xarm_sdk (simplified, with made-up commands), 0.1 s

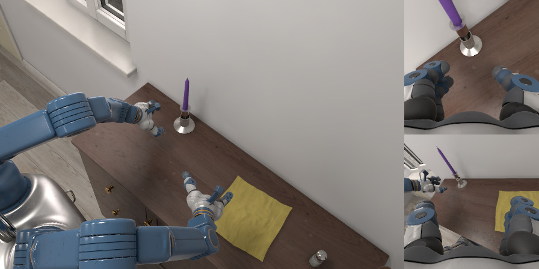R 480 -282 291, 68 59 -45, 44 -81 -39, 115, tips 0 -72 116, 15 70 117, -15 70 117. L 587 98 146, 68 -7 -73, -33 -92 -22, 65, tips 0 45 116, 15 -43 117, -15 -43 117. Camera 85 -583 1286, 43 38 -82, 74 -67 8
right.set_servo_cartesian([480.2, -282.1, 291.4, -138.5, -53.5, -6.8])
right.set_gripper_position(850)
right.move_thumb(0.0, -71.6, 115.8)
right.move_index(15.2, 70.4, 117.4)
right.move_middle(-15.2, 70.4, 117.4)
left.set_servo_cartesian([586.9, 97.9, 145.5, -163.4, -40.7, -30.8])
left.set_gripper_position(484)
left.move_thumb(0.0, 44.8, 115.7)
left.move_index(15.2, -43.1, 117.0)
left.move_middle(-15.3, -43.1, 117.1)

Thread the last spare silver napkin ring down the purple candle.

right.set_servo_cartesian([480.4, -282.0, 291.4, -138.6, -53.5, -6.8])
left.set_servo_cartesian([586.3, 98.2, 146.4, -163.4, -40.5, -30.8])
left.set_gripper_position(486)
left.move_thumb(0.0, 45.0, 115.7)
left.move_middle(-15.3, -43.4, 117.1)
